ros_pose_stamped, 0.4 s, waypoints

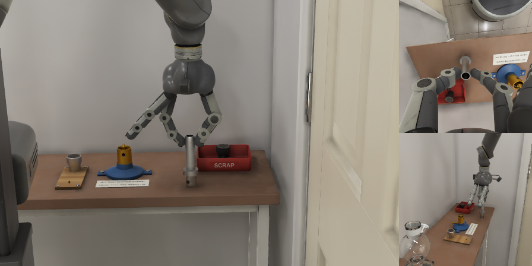R 402 -403 118, 0 0 -100, 26 97 0, 18, tips 0 -21 176, 30 125 157, 0 20 178, -30 125 157. Camera -972 -257 570, 95 -11 -31, -12 -99 -1
pose: {position: {x: 0.4020, y: -0.4029, z: 0.1178}, orientation: {x: -0.129, y: -0.992, z: 0.001, w: 0.000}}
gripper: {position: 0.0179}
thumb: {thumb_x: 0.0000, thumb_y: -0.0212, thumb_z: 0.1762}
index: {index_x: 0.0303, index_y: 0.1250, index_z: 0.1566}
middle: {middle_x: 0.0000, middle_y: 0.0200, middle_z: 0.1784}
ring: {ring_x: -0.0303, ring_y: 0.1247, ring_z: 0.1570}

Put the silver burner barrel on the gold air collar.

pose: {position: {x: 0.4021, y: -0.4029, z: 0.1206}, orientation: {x: -0.129, y: -0.992, z: 0.001, w: 0.000}}
gripper: {position: 0.0000}
thumb: {thumb_x: 0.0000, thumb_y: -0.0009, thumb_z: 0.1671}
index: {index_x: 0.0303, index_y: 0.1161, index_z: 0.1635}
middle: {middle_x: 0.0000, middle_y: -0.0113, middle_z: 0.1630}
ring: {ring_x: -0.0303, ring_y: 0.1154, ring_z: 0.1654}
